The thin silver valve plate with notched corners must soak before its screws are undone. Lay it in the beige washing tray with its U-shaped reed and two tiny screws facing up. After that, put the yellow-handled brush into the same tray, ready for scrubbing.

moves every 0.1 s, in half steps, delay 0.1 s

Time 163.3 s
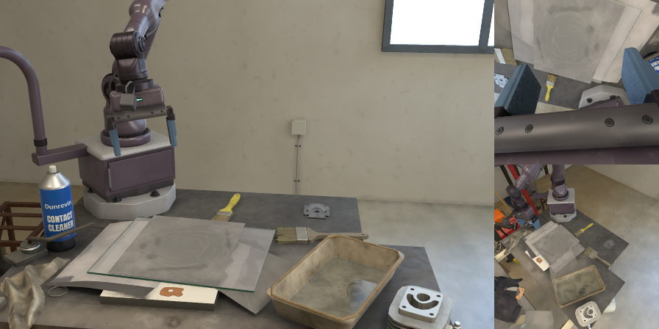C520 R449588500513599492403510476094e449514575

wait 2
R504502501499494502500
R509506504501484504500
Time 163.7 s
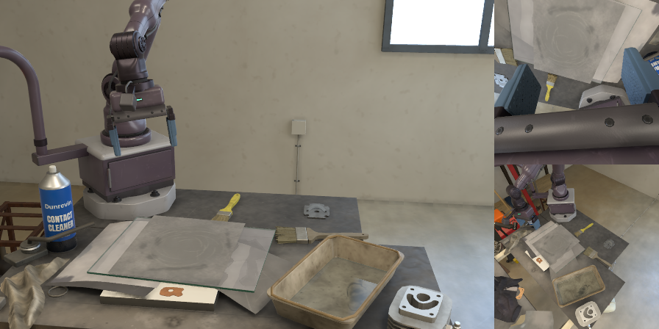C520 R450588500512599492404510474094e450514575

R517510506502476509500
R522514510503466513500
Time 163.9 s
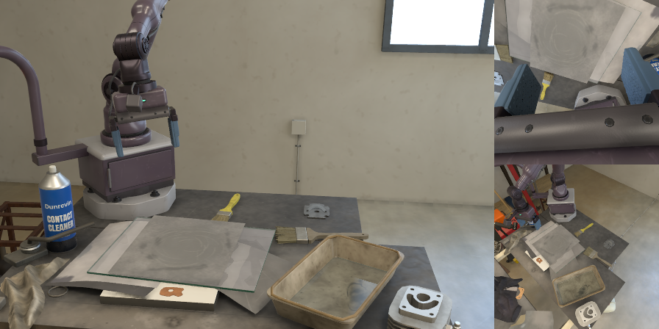C520 R451589501510599494406507466094e450515575

R528518513504456516500
R533522515506446516500
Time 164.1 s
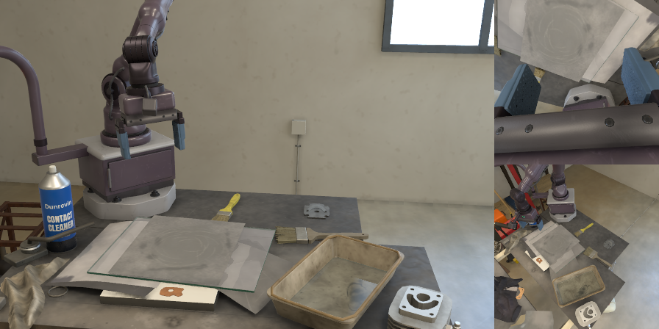C520 R454591502505600496412503452094e452516575

R537526518508436519500
R540528521509426521500
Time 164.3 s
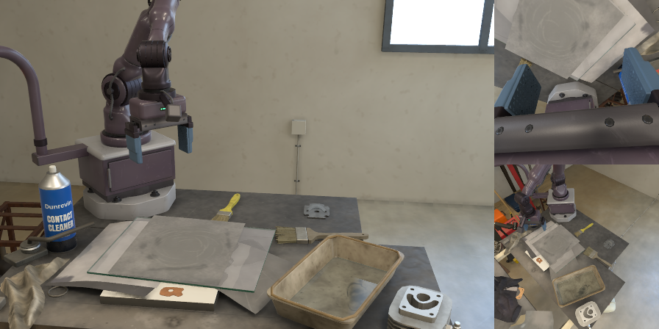C520 R458594504499600500426499433094e455517574

R545530524512420524500
R549532527514412524500
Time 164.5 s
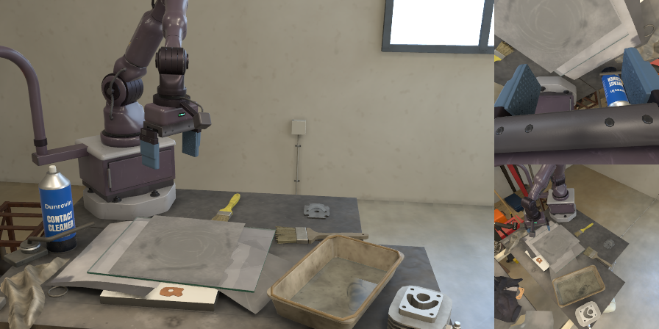C520 R463597507490599502449497414094e458519574

R553534528516404525500
R554536531520400526500
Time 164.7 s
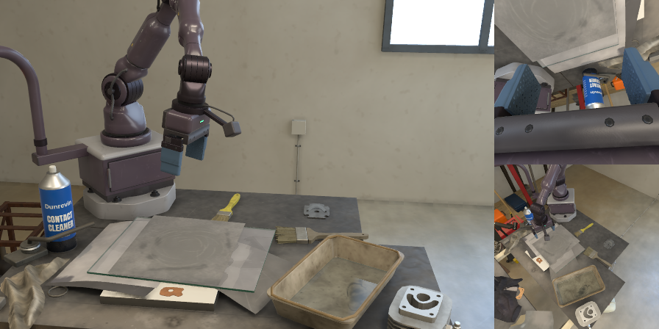C520 R468601510479598502482499402094e461521575

R557538534524394527500
R559538536528390528500
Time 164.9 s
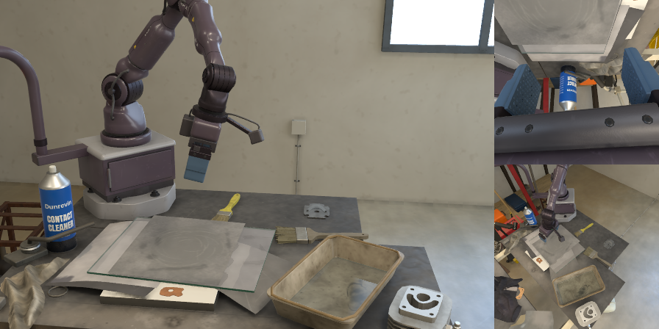C520 R474605513469595501521508403094e465524575

R562538539532388529500
R564538539535386532500
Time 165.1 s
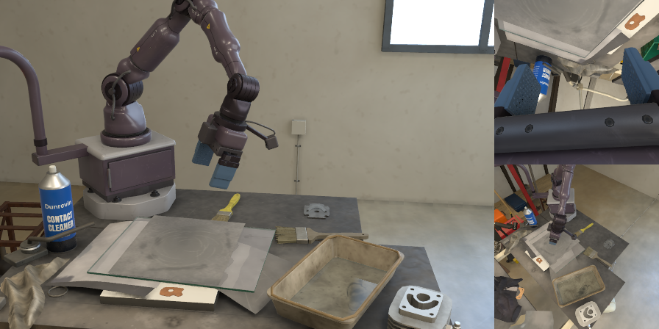C520 R481609517459591496557522421094e469527576

R567540542537384532500e533530509
R569540545538382535500e531530508
